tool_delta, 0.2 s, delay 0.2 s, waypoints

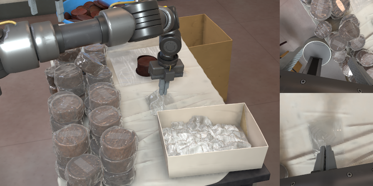R 49 815 1188, -12 99 7, 96 9 26, 2. L -328 538 1257, 0 100 0, 84 0 -54, 110. Camera 1617, -2 57 82, 100 4 0

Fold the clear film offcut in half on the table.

R499507507500500500499 L500500500
